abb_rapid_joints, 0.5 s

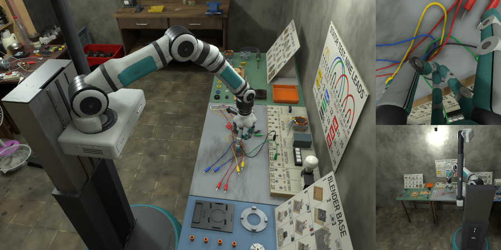R joints -34 67 76 -6 36 39, 586 342 61, 6 -3 -100, 100 1 6, 0, tips 0 -10 143, 99 -32 141, 5 3 148, -7 4 144, -93 -30 143. Torso joints 840. Base. Camera 571 -670 1017, -19 73 -66, 98 19 -7
MoveAbsJ [-34.3,66.8,75.7,-5.8,35.8,38.6], vmax, fine, tool0;
g_MoveTo 0.0;
Set_thumb [0.0,-9.7,143.2];
Set_index [98.6,-32.1,140.7];
Set_middle [5.3,3.1,147.6];
Set_ring [-6.6,3.8,143.8];
Set_little [-92.9,-29.9,143.2];
Set_torso [840.1];
Set_base [0.0,0.0,0.0];

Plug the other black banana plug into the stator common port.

MoveAbsJ [-35.6,64.7,80.6,-4.9,33.6,56.7], vmax, fine, tool0;
Set_thumb [0.0,-6.1,145.9];
Set_index [112.5,-36.4,129.1];
Set_middle [2.1,2.7,149.1];
Set_ring [-2.0,2.5,148.3];
Set_little [-112.5,-37.0,129.4];
Set_base [-0.1,0.1,0.0];
